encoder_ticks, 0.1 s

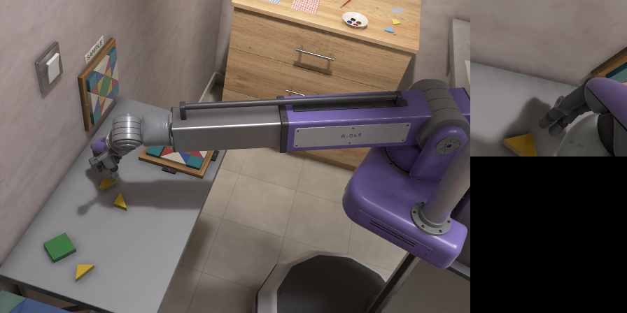R joints -35 82 220 -27 -65 60, 705 391 52, -11 3 -99, 95 -29 -11, 33, tips 15 24 122, 24 72 123, 7 72 123, -8 31 79, -18 32 71. Torso joints 699. Base. Camera 68 1003 1071, 29 -62 -73, -84 -53 12
1645,2984,220,1746,1308,2732,33,15,24,122,24,72,123,7,72,123,-8,31,79,-18,32,71,699,0,0,2048

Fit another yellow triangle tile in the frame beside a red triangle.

1641,2982,226,1742,1307,2743,33,15,24,122,23,72,123,7,72,123,-9,31,78,-18,33,71,699,0,0,2048
